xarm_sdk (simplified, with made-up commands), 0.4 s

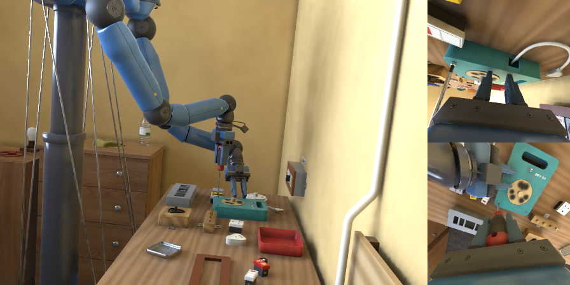R 441 167 187, -1 -1 -100, 57 -82 0, 33. L 527 174 60, 19 -68 -70, 96 26 1, 29. Base. Camera 532 -1525 489, -7 99 -14, 99 9 9
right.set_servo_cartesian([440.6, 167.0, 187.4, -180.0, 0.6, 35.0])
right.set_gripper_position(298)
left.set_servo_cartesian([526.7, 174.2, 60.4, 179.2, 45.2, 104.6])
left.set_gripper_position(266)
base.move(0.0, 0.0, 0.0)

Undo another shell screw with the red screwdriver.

right.set_servo_cartesian([440.8, 167.0, 189.0, -179.9, 0.5, 23.0])
right.set_gripper_position(0)
left.set_servo_cartesian([526.5, 174.2, 58.8, 179.3, 45.0, 104.6])
base.move(-0.1, 0.0, 0.0)
